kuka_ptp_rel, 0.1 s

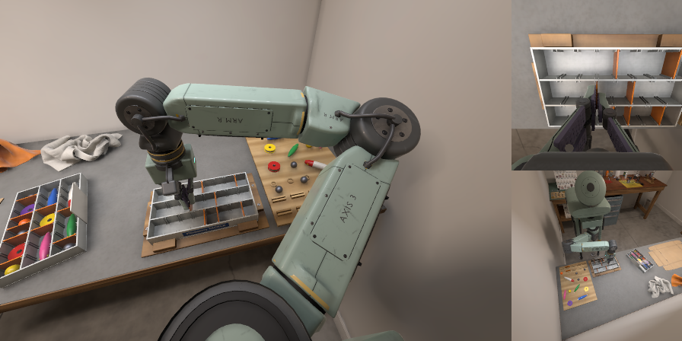R joints 57 108 -69 129 -63 94 -103, 551 75 866, 0 0 -100, 0 -100 0, 2. Torso joints 531. Base. Head -14 46. Camera 234 -20 1261, 67 -17 -72, -24 -97 0

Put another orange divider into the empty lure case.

PTP_REL {A1 0.00, A2 -0.12, A3 -0.24, A4 0.25, A5 -0.24, A6 -0.19, A7 0.14}
GRIP(0.0)
